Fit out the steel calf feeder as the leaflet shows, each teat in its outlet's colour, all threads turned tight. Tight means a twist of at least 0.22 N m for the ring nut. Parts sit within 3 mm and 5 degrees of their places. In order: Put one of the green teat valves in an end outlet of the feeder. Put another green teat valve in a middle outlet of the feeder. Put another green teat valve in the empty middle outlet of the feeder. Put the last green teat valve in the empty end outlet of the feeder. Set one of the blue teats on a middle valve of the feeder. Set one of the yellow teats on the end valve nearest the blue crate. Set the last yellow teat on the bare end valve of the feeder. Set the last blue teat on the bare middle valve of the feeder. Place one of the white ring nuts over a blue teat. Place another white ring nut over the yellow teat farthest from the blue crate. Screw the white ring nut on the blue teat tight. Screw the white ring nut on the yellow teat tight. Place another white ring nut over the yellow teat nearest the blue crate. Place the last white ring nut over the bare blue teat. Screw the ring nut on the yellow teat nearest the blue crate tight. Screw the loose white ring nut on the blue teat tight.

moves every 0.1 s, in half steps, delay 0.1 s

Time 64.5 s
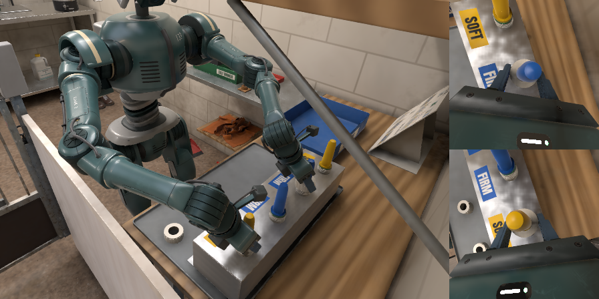C536 R518634352540584536566500425053e432589371 L563634401552584517531500405054e528579466

R500514500 L500512500
L501508499
hold
hold
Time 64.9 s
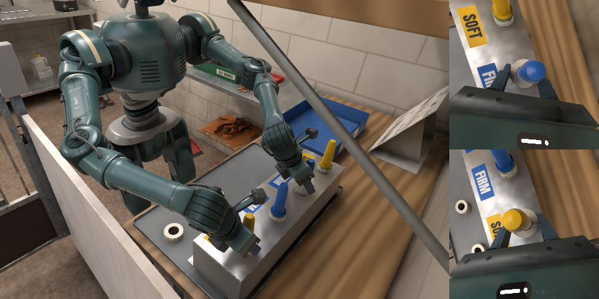C536 R518636352541584536566500425053e432589371 L563636402552584517531500405054e528580466

R500510500500514500500 L500510497500516500500
R500508500501534501500 L502510496500536500500
R501508499501556501500 L503512495500558503500
R501508499501572501500 L503512495501574501500
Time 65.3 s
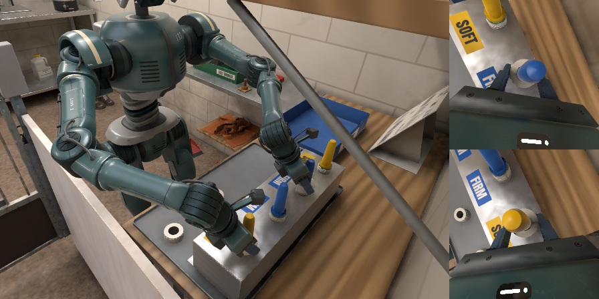C536 R519636352546584528552500415053e428591370 L563636402554584508514500401054e532580470

R500508500501580501500 L503512495501580501500
R500508500503580500500 L503512495501582501500
R499508501503580500500 L503512495501582501500
R499508501503580500500 L503512495501584501500
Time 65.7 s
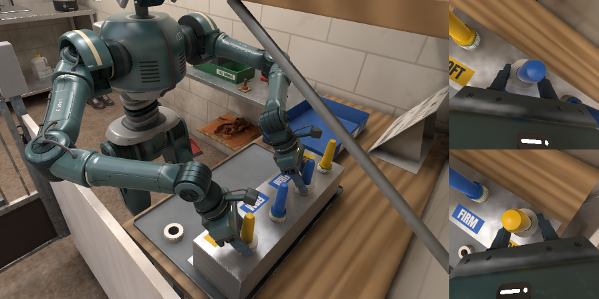C536 R519636351554584498496500400053e416591367 L563636401549584476457500410054e545578485

R499508501503580500500 L503512495503582500500
R499508501503582500500 L503514495503582500500
R499508501504582499500 L502514496503582500500
R497508503504580499500 L502514496503582500500
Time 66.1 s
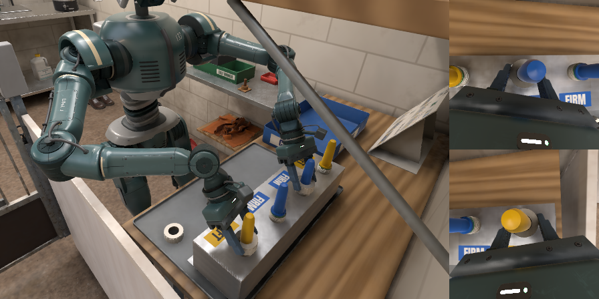C536 R519636350544584467440499420053e418592368 L562636401527584453414499450054e552578499

R497508503504578499500 L502514496503580500500
R497510503504576499500 L503514497501574499500
R497510503504576499500 L503514497501576499500
R497510503504576496500 L501514499501576499500
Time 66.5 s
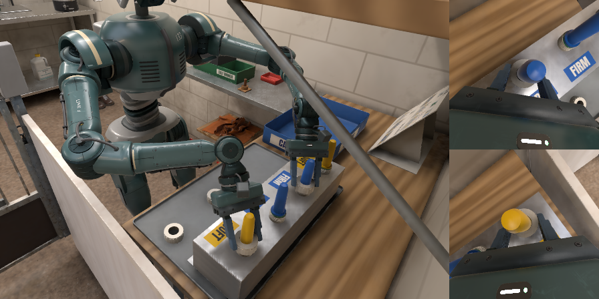C536 R518636350519583448406499465053e431593372 L562636400497584445400499505054e554581504

R497510503504580496500e569488533 L501514499501578499500
R497510503504580496500e572470533 L501514499501578499500
R497510503503570497500e563474535 L501514499501568499500
R499510501503554497500e548486533 L501514499501552499500
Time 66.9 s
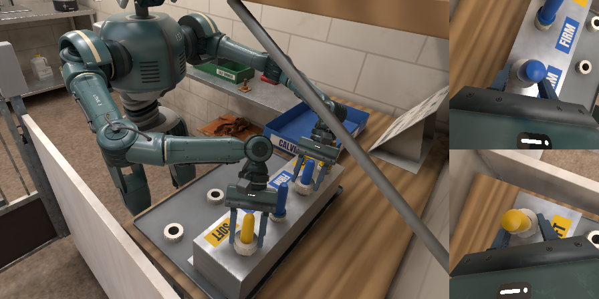C536 R517636350488583446402499521053e447590379 L561636400468584456419500558054e550584495

R500510503502532496500 L501514499501532499500
R500510503502514496500
hold
hold
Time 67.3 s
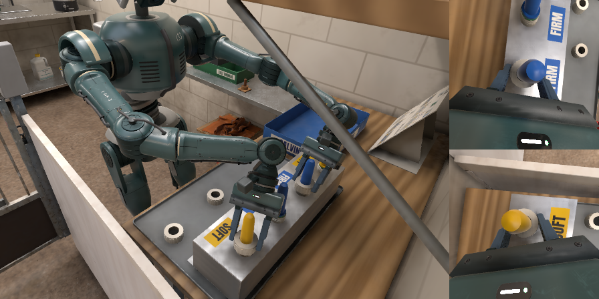C536 R517636350478584450408500539053e454588384 L561636401460584463432500573054e544583484

R501506501500484497510 L503508497501482499510
R500502500500464497500 L504504496501462499500
R501500499500442497500 L506504495501440499500
R501498499501426499500 L503498497499424499500
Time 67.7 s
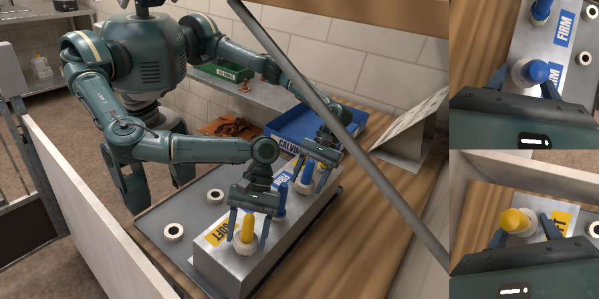C536 R517636350488584447403500522063e450588381 L562637400468584457419500559064e548584490

R501500501501420499500 L501496501497420500500
R503500503501422499500 L503498500499422501500
R504500502500424500500 L504500499500424500500
R503500500500426500500 L503500500500424500500
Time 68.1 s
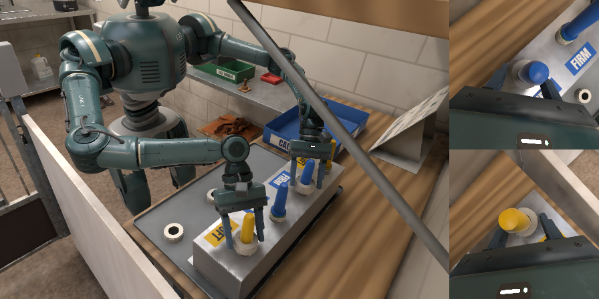C536 R518636350520584450407500464063e434588372 L563636400498584446400500505064e554581503

R504500502500426500500 L503500500499422501500e498484489
R503500503500420500500 L503500500499418501500
R503500503500416500500 L503500500500416500500
R501500501500416500500 L504498502499414499500
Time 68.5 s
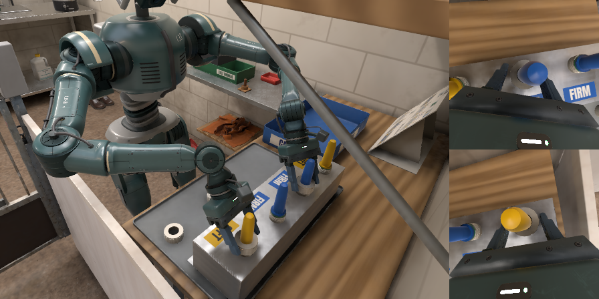C536 R518636350543584468441500419063e421588367 L563637400527584453413500450064e553577501

R501502501499416499500e473488494 L503500503499414499500
R501502501499420499500 L503500503499418501500
R501500501500420500500 L500500503499420501500
R501500504500418500500 L500502503500418500500
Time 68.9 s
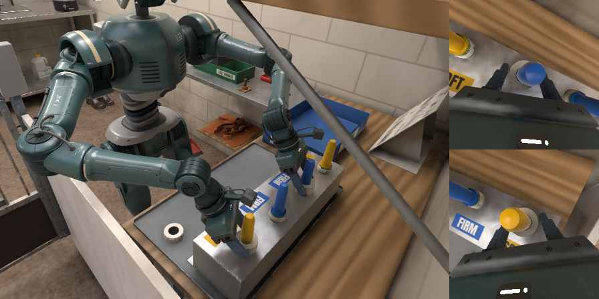C536 R518636351554584499497501400063e415586366 L564636401549584477458500409064e547577488

R500500506500414500500 L500502503500416500500
R498502504499422499500 L498500504500424500500
R501500504499438499500 L498500504500440500500
R500500503497468500487 L498500504499470499486
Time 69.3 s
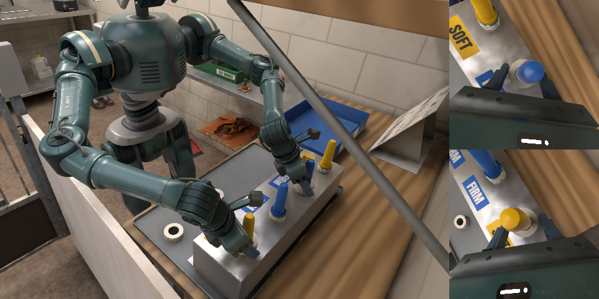C536 R518636351546584529553501415063e424588368 L563637401553584509515501401064e535579472

R500500500499506501500 L500500500499506499500
R499500499499540501500 L501500499500540500500
R499500499500566500500 L504500496500568500500
R499500499500582500493 L505500493500584500500
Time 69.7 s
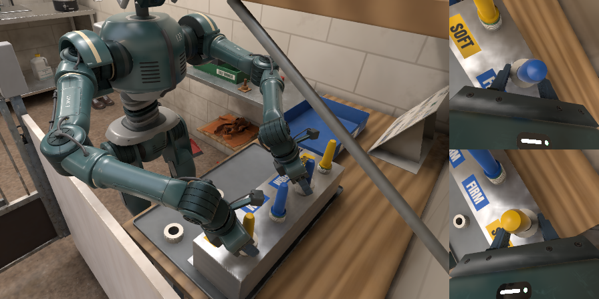C536 R519636351549584523543500410054e424587368 L563637401554584503504500400053e535579472

R499500499501584499500 L505500493500586500495
R497500500501582499500 L505500493500584500500
R497500500503582500500e494504500 L505500493501584499500
R497500500503584500500 L503500495501588499500
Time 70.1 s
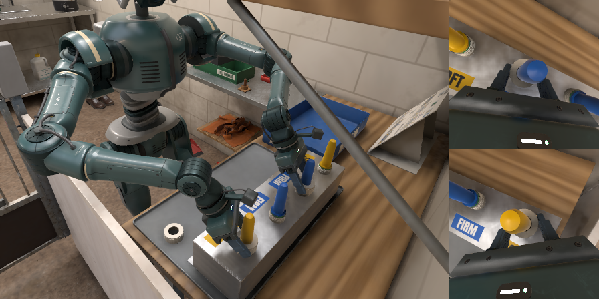C536 R519636350553584490482500402054e415585366 L563637401545584471445500416053e547578488

R497500500503586500500 L503502495501588499500
R496500501503588500500 L503502495500588497500
R496500501503584500500e554498513 L503502495499584499500e512498532
R496500501501578499500 L502502496499580499500
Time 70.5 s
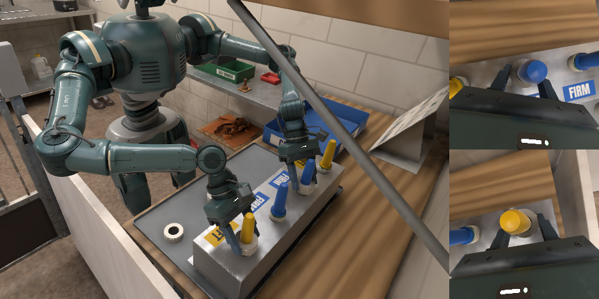C536 R518636350537584460428500431054e421587367 L562637401518584450406499465053e553578501

R496502501501574499500 L502502496499576499500
R496502501501574499500 L502502496499574499500
R496502501503578497500 L502502496499576499500
R496502501503582497500 L502502496499580499500
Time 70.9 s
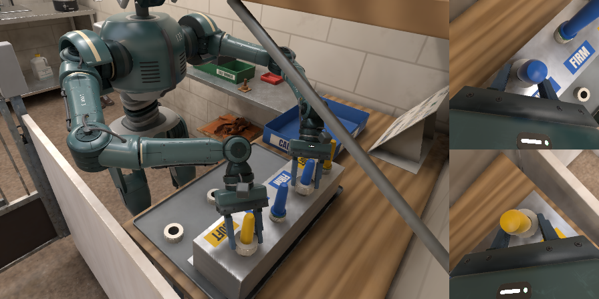C536 R518636349511584446402500479054e435588372 L562637400489584448402499520053e554580503

R496502501501578499500 L500502497499578499500
R497502503501564499500 L500500497497564500500
R497502503500540497510 L501500499499538501510
R499500501500502497509 L503500497497502500500
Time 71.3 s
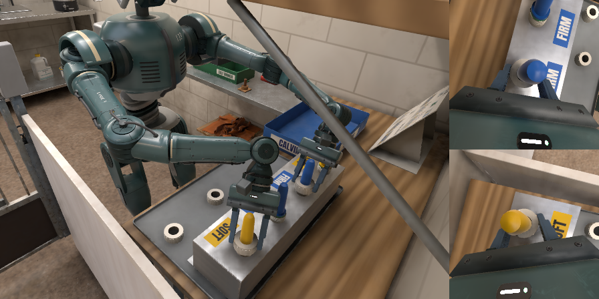C536 R517636350484584448404500529054e450588381 L562637401465584459424500565053e548583491

R501500501500468497500 L503502497499468499500
R501500499501440499500 L504502499500440500500
R503500500500424500500 L504500499500424500500
R503500500500422500500 L503498497497420500500
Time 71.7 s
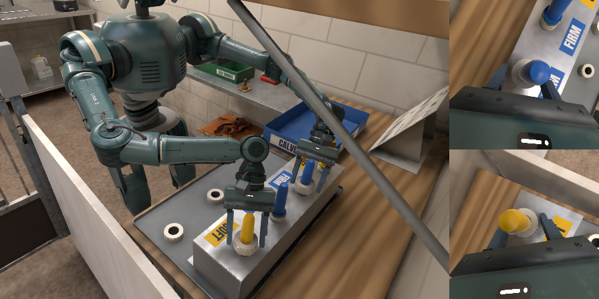C536 R517636350500584446400500501063e444588377 L562637400478584451409500541063e551583496

R504500502500424500500 L501498499497422500500
R504500502500426500500 L503500500499424501500
R501502501500428500500 L503500500499426501500e500486494
R501500501500424500500 L503500500500422500500e494504484
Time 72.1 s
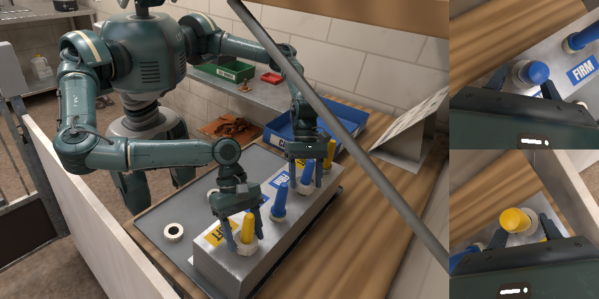C536 R518636350529584454415500447063e429588370 L563637400508584446401501486063e554578503

R503500503500418500500 L503500500500416500500
R503498503500414500500e450490488 L503498500499412501500
R501500501500416500500 L504498502499414501500
R501500501499418499500 L503500503500416500500
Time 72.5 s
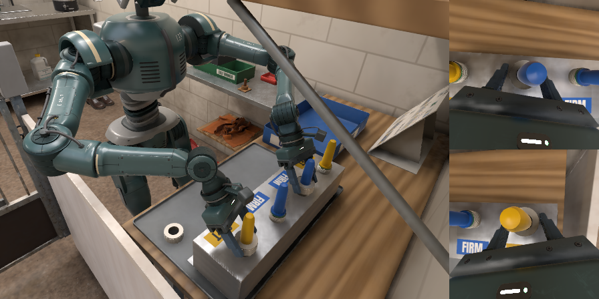C536 R518636351549584479460500408063e417586366 L563637400537584460427500432063e552578497

R501500501499418499500 L501502504500418500500
R501500501500418500500 L500500503499420499500
R501502504499416501500 L501500504499416499500
R500502506499414501500 L498500504500416500500
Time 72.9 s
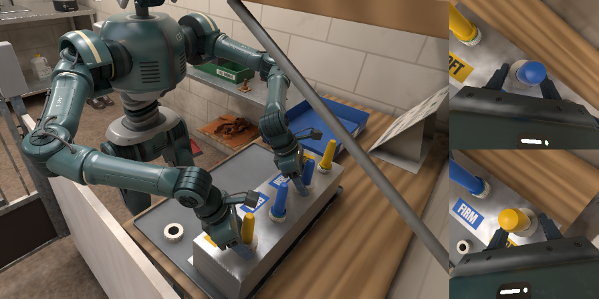C536 R519637351553584511520501402063e417587366 L564637401553584489480500402063e544579483

R498500504500430500500 L497500503499430501500
R500498503499452499487 L497500503500452500487
R500500503499488499500 L501500504500488500500
R500500500500522500500 L501500499500524500500
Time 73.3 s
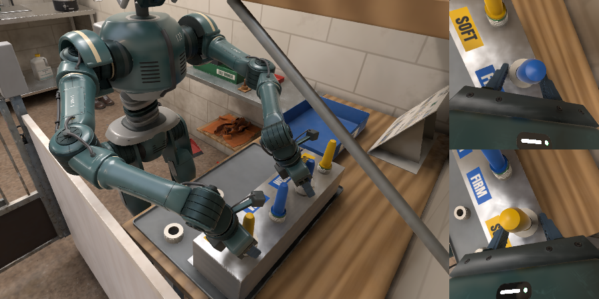C536 R519637352543584533560501420058e428587369 L563637401552584513524501403059e531580469

R499500499500554500500 L504500496499556499500
R499500499500576500500 L506500495499578499493
R499500499501584501494 L506500495500588500500
R499500499501584501500 L506500495500586500500
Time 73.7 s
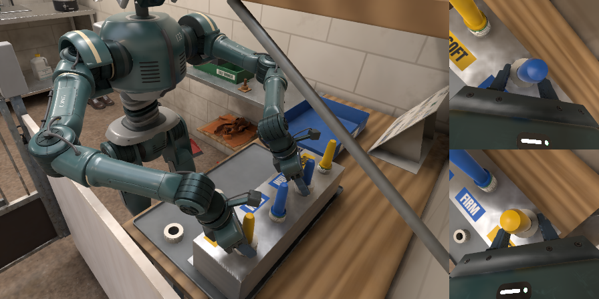C536 R519637351553584511521500402054e419587367 L563637401553584490481500402054e540580478

R497502500503582500500e486496496 L505500493500586500500
R497500500503584500500e501506501 L505500493500586500500
R496502501503586500500 L505502493499588499500
R496502501503588500500 L503502495499590499500
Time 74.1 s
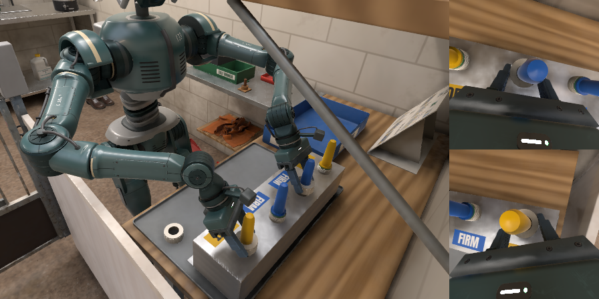C536 R519637350550584478460500408054e416586366 L562637401537585461428500431054e550579494

R496502501503584500500 L503502495499586499500
R496502501503580500500e556498515 L503502495499582499500e510498526
R496502501503578500500 L503502495499578499500
R494502502503576497500 L502502496499576499500
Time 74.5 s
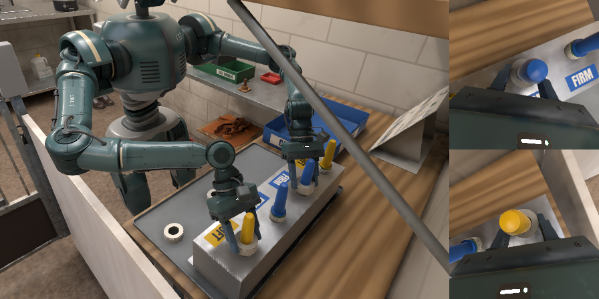C536 R518637349528584453415499448054e426587368 L562637401507585447401500486054e554579503

R494502502503574497500 L502502496500574500500
R494502502503578497500 L502502496500578500500
R496502501503584497500 L502502496499582501500
R497502503501572499500 L500500497499570501500
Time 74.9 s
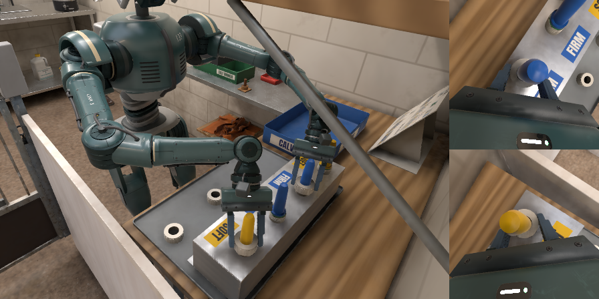C536 R517637349499584445400500502054e441588375 L562637401477585452409500542054e552583500

R497502503500554497500 L500500497497552500500
R497502503500532497500 L500500497497532500500
hold
hold
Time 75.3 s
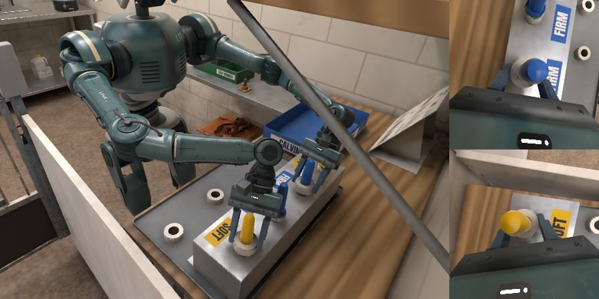C536 R517637350481584449406500535054e452588382 L562637401463584462428500569054e546584488

R500500503500486497510 L502500496497484500510
R501500501500466497509 L503500495497464500509
R501500501500442497500 L503500497500442500500
R503500500499426499500 L504498499500426500500
